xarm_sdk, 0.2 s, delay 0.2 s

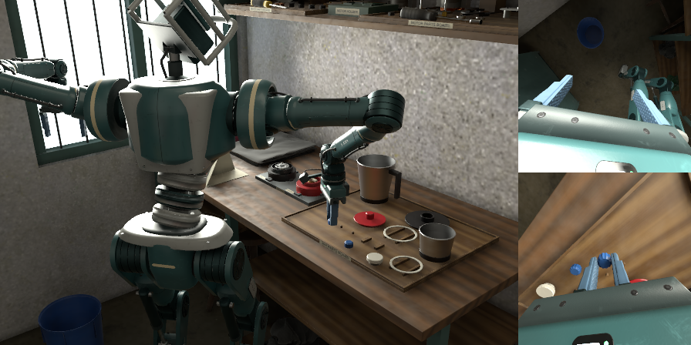R 178 -396 62, 0 0 -100, 93 37 0, 24. L 195 476 285, -1 0 -100, 17 -99 0, 110. Base. Camera -1211 -536 779, 90 23 -38, 24 -97 -3
right.set_servo_cartesian([177.9, -395.5, 62.3, 180.0, -0.1, 112.0])
right.set_gripper_position(186)
left.set_servo_cartesian([195.3, 475.7, 284.9, -179.7, 0.3, 9.8])
left.set_gripper_position(850)
base.move(0.0, 0.0, 0.0)

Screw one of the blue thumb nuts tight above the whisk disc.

right.set_servo_cartesian([261.7, -347.3, 76.0, 180.1, -0.1, 128.8])
right.set_gripper_position(0)
left.set_servo_cartesian([195.5, 475.5, 284.9, -179.7, 0.4, 9.8])
base.move(0.0, -0.2, 0.0)
